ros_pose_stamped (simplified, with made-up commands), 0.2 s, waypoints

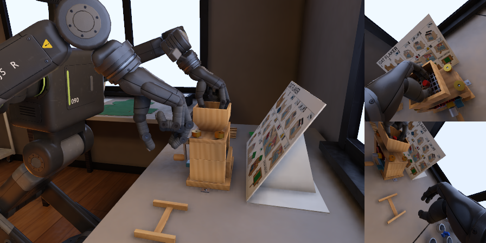R 495 -317 223, 0 0 -100, 84 54 0, 27, tips 15 26 125, 24 68 126, 6 68 125, -10 40 66, -21 39 60. L 539 0 203, 2 0 -100, -100 -5 -2, 24, tips 15 -27 124, 24 -67 125, 6 -66 125, -10 -41 60, -22 -41 54. Base. Camera 640 -703 377, -26 93 -28, 97 26 -2
right_pose: {position: {x: 0.4948, y: -0.3173, z: 0.2227}, orientation: {x: 0.481, y: 0.877, z: 0.002, w: 0.001}}
right_gripper: {position: 0.0269}
right_thumb: {thumb_x: 0.0147, thumb_y: 0.0259, thumb_z: 0.1247}
right_index: {index_x: 0.0236, index_y: 0.0677, index_z: 0.1257}
right_middle: {middle_x: 0.0059, middle_y: 0.0681, middle_z: 0.1249}
right_ring: {ring_x: -0.0097, ring_y: 0.0403, ring_z: 0.0662}
right_little: {little_x: -0.0210, little_y: 0.0389, little_z: 0.0595}
left_pose: {position: {x: 0.5385, y: 0.0001, z: 0.2033}, orientation: {x: -0.726, y: 0.688, z: -0.008, w: 0.006}}
left_gripper: {position: 0.0237}
left_thumb: {thumb_x: 0.0146, thumb_y: -0.0274, thumb_z: 0.1240}
left_index: {index_x: 0.0235, index_y: -0.0666, index_z: 0.1254}
left_middle: {middle_x: 0.0061, middle_y: -0.0656, middle_z: 0.1246}
left_ring: {ring_x: -0.0102, ring_y: -0.0410, ring_z: 0.0596}
left_little: {little_x: -0.0223, little_y: -0.0410, little_z: 0.0542}
base: {forward: 0.0000, left: 0.0000, turn_left: 0.000}

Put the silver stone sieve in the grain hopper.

right_pose: {position: {x: 0.4951, y: -0.3173, z: 0.2226}, orientation: {x: 0.481, y: 0.877, z: 0.002, w: 0.001}}
right_gripper: {position: 0.0271}
right_thumb: {thumb_x: 0.0148, thumb_y: 0.0258, thumb_z: 0.1248}
right_index: {index_x: 0.0236, index_y: 0.0676, index_z: 0.1257}
right_middle: {middle_x: 0.0059, middle_y: 0.0680, middle_z: 0.1250}
right_ring: {ring_x: -0.0098, ring_y: 0.0404, ring_z: 0.0657}
right_little: {little_x: -0.0208, little_y: 0.0389, little_z: 0.0595}
left_pose: {position: {x: 0.5394, y: 0.0004, z: 0.2072}, orientation: {x: -0.726, y: 0.688, z: -0.008, w: 0.006}}
left_gripper: {position: 0.0272}
left_thumb: {thumb_x: 0.0150, thumb_y: -0.0265, thumb_z: 0.1242}
left_index: {index_x: 0.0235, index_y: -0.0662, index_z: 0.1255}
left_middle: {middle_x: 0.0061, middle_y: -0.0697, middle_z: 0.1251}
left_ring: {ring_x: -0.0102, ring_y: -0.0398, ring_z: 0.0620}
left_little: {little_x: -0.0213, little_y: -0.0399, little_z: 0.0581}
base: {forward: -0.0001, left: 0.0001, turn_left: 0.000}
